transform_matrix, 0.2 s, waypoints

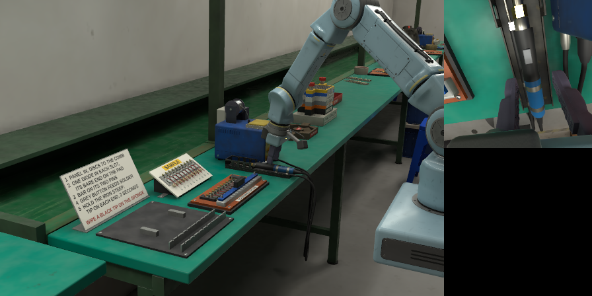R 585 -218 45, 20 -1 -98, -1 -100 1, 36. Base. Camera -7 1282 546, 43 -86 -28, -89 -45 1
matrix: 0.979 -0.007 0.203 0.585 -0.005 -1.000 -0.012 -0.218 0.203 0.011 -0.979 0.045; gripper: 0.036
base: 0.000 0.000 0.000

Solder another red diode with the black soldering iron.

matrix: 0.979 -0.008 0.203 0.585 -0.005 -1.000 -0.012 -0.219 0.203 0.011 -0.979 0.037
